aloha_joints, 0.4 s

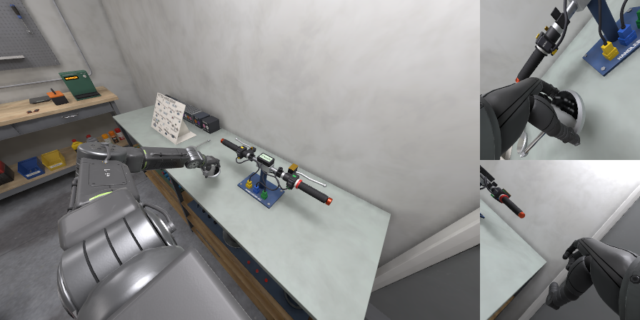R joints 5 75 -62 135 -57 -50 110, 390 -210 159, 62 16 -77, 74 19 64, 31, tips 12 9 91, 13 69 91, 5 36 62, -8 34 55, -18 32 50. L joints -2 85 -29 85 61 -19 22, 455 579 112, 8 15 -99, -99 -9 -9, 78, tips 13 6 104, 18 -85 106, 3 -84 105, -10 -79 102, -24 -89 84. Torso joints 872. Base. Head 43 40. Camera 113 60 692, 56 53 -64, 69 -73 0
[-0.028, 1.481, -0.505, 1.486, 1.056, -0.324, 0.379, 0.97, 0.013, 0.006, 0.104, 0.018, -0.085, 0.106, 0.003, -0.084, 0.105, -0.010, -0.079, 0.102, -0.024, -0.089, 0.084, 0.087, 1.314, -1.081, 2.354, -0.994, -0.868, 1.914, 0.39, 0.012, 0.009, 0.091, 0.013, 0.069, 0.091, 0.005, 0.036, 0.062, -0.008, 0.034, 0.055, -0.018, 0.032, 0.050, 0.872, 0.000, 0.000, 0.000, 0.758, 0.695]

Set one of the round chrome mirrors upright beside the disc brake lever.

[-0.181, 1.434, -0.182, 1.630, 0.466, -0.450, 1.120, 0.79, 0.014, -0.031, 0.104, 0.017, -0.067, 0.109, 0.004, -0.071, 0.105, -0.010, -0.079, 0.102, -0.024, -0.088, 0.085, 0.086, 1.316, -1.081, 2.355, -0.995, -0.869, 1.915, 0.39, 0.013, 0.009, 0.091, 0.013, 0.070, 0.091, 0.005, 0.036, 0.062, -0.008, 0.034, 0.055, -0.018, 0.032, 0.049, 0.872, 0.000, 0.000, 0.000, 0.758, 0.695]
